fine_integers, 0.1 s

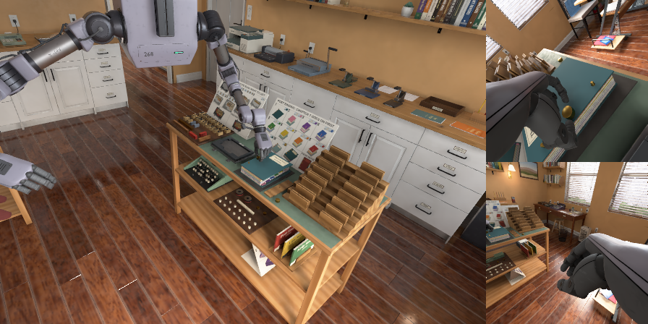R 419 -479 307, -19 49 -85, 81 57 15, 14, tips 15 32 125, 22 62 125, 5 61 126, -11 40 66, -27 37 60. L 266 405 54, -1 -1 -100, -99 14 1, 19, tips 15 -22 109, 23 -71 109, 5 -43 73, -11 -41 64, -27 -39 58. Base. Camera 1247 -357 867, -68 46 -56, 51 86 8
41940,-47894,30711,-11942,-24069,-5205,1405,1494,3233,12460,2176,6180,12541,500,6095,12559,-1134,4035,6554,-2700,3743,5989,26560,40510,5392,20495,-23693,-11,1949,1523,-2243,10865,2306,-7062,10950,500,-4323,7256,-1139,-4050,6380,-2727,-3853,5767,0,0,0

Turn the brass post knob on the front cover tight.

41951,-47889,30698,-11934,-24071,-5198,1393,1491,3213,12465,2170,6223,12565,500,6100,12557,-1151,4032,6563,-2701,3742,5997,26538,40456,5261,25133,-18943,-150,1956,1534,-2261,10875,2303,-7013,10982,500,-4345,7365,-1154,-4038,6511,-2738,-3792,5883,16,7,2
